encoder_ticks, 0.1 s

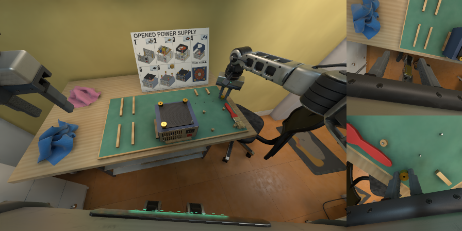R joints 79 26 -88 50 -96 82 -134, 590 -238 42, 0 0 -100, 37 93 0, 19. L joints 102 82 -70 140 107 -106 -107, 281 293 260, 16 3 -99, 23 -97 0, 61. Torso joints 451. Base. Head 3 51. Camera 116 3 457, 62 3 -78, 5 -100 0
2949,2346,1050,2617,955,2981,522,19,3212,2986,1254,3636,3269,839,826,61,451,0,0,2048,2078,2631

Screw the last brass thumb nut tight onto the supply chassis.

2991,2376,1060,2688,967,3029,507,0,3212,2987,1254,3636,3269,840,825,61,451,0,0,2048,2077,2631
